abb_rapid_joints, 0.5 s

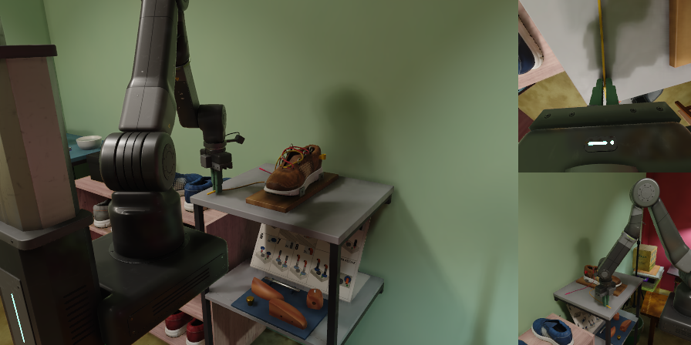R joints -29 44 104 1 32 46, 452 146 820, -1 0 -100, -29 -96 0, 5. Torso joints 451. Base. Camera -422 -623 1253, 78 54 -32, 57 -82 -3
MoveAbsJ [-29.2,44.0,103.7,0.6,32.5,45.6], vmax, fine, tool0;
g_MoveTo 4.9;
Set_torso [450.9];
Set_base [0.0,0.0,0.0];

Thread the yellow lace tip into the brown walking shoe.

MoveAbsJ [-24.1,38.0,94.1,0.3,48.0,15.4], vmax, fine, tool0;
g_MoveTo 0.0;
Set_base [-0.1,-0.1,0.0];
